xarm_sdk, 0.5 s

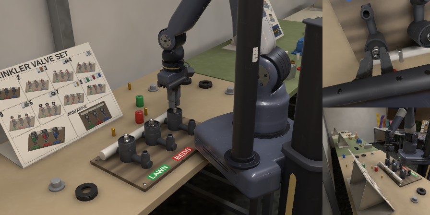R 315 156 106, 0 0 -100, -45 89 0, 17. Base. Camera -694 640 646, 82 -36 -44, -42 -91 -5
arm.set_servo_cartesian([315.4, 156.0, 105.8, 180.0, 0.2, -153.2])
arm.set_gripper_position(131)
base.move(0.0, 0.0, 0.0)

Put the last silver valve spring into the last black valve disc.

arm.set_servo_cartesian([315.8, 156.5, 94.9, 180.0, 0.2, -153.2])
arm.set_gripper_position(208)
base.move(0.2, -0.2, 0.0)
